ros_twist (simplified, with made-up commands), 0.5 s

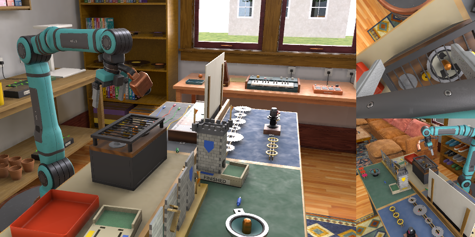R 459 -170 272, -26 10 -96, 34 94 0, 110. Base. Camera 1066 -1222 604, -29 90 -32, 95 31 0

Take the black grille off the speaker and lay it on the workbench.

twist: {linear: {x: 0.004, y: 0.004, z: -0.002}, angular: {x: 0.00, y: 0.00, z: 0.00}}
gripper: {position: 0.110}
cmd_vel: {linear: {x: 0.059, y: -0.200}, angular: {z: 0.407}}
